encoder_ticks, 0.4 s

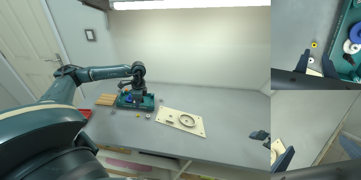R joints 92 52 -86 136 -130 98 -85, 450 -203 153, 69 -18 -70, -26 -97 -1, 110. L joints 88 65 -83 116 -89 95 -9, 403 280 89, 1 0 -100, 87 50 1, 30. Torso joints 336. Base. Head 39 34. Camera 99 55 443, 65 52 -56, 62 -78 0
3096,2641,1074,3594,569,3166,1076,110,3048,2786,1109,3369,1039,3130,1948,30,336,0,0,2048,2487,2432

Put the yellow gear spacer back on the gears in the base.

3096,2642,1074,3594,569,3166,1076,110,3007,2784,1091,3380,1002,3087,1958,30,336,0,0,2048,2485,2432
